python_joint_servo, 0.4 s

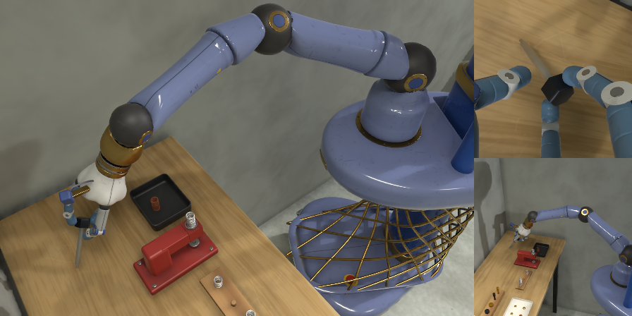R joints 6 66 54 58 113 -47 -61, 774 213 82, 52 15 -84, 31 -95 3, 33, tips 0 -31 147, 20 7 150, -20 8 151. Torso joints 473. Camera 526 709 771, -8 -67 -74, -99 12 0
arm.servo_j([0.106, 1.155, 0.944, 1.016, 1.975, -0.814, -1.066])
arm.gripper.move(0.033)
arm.move_thumb(0.000, -0.031, 0.147)
arm.move_index(0.020, 0.007, 0.150)
arm.move_middle(-0.020, 0.008, 0.151)
torso.move(0.473)

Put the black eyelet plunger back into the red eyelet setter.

arm.servo_j([0.068, 1.161, 0.958, 0.956, 1.938, -0.857, -1.304])
arm.gripper.move(0.018)
arm.move_index(0.006, 0.005, 0.146)
arm.move_middle(-0.006, 0.005, 0.146)
